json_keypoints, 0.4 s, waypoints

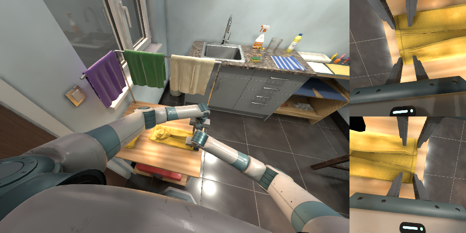R 491 -36 837, 28 0 -96, 0 -100 0, 33. L 600 -34 836, -3 0 -100, -1 100 0, 33. Base. Head 14 52. Camera 129 17 1617, 59 15 -79, 24 -97 0
{"right": {"points": [457.9, -36.3, 952.8, 490.8, -9.6, 837.5, 490.9, -62.4, 837.4]}, "left": {"points": [604.1, -33.9, 955.9, 600.2, -7.5, 836.0, 600.6, -60.3, 835.9]}, "base": [0.0, 0.0, 0.000], "head": [0.246, 0.907]}

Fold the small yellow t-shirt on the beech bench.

{"right": {"points": [463.3, -35.3, 937.2, 496.3, -8.6, 821.9, 496.4, -61.4, 821.8]}, "left": {"points": [604.0, -33.7, 938.4, 600.0, -7.2, 818.5, 600.5, -60.0, 818.5]}, "base": [0.0, 0.2, 0.000], "head": [0.249, 0.907]}
